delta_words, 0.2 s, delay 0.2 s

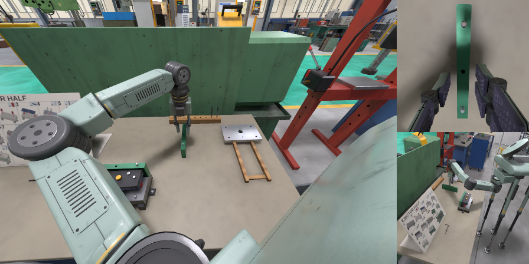R -71 401 466, 0 100 0, 100 0 4, 34. Base. Camera 503, 0 67 74, 100 0 0

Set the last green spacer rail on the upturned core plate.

R right 1 down 21 away 1 tipaway 0 B500500500
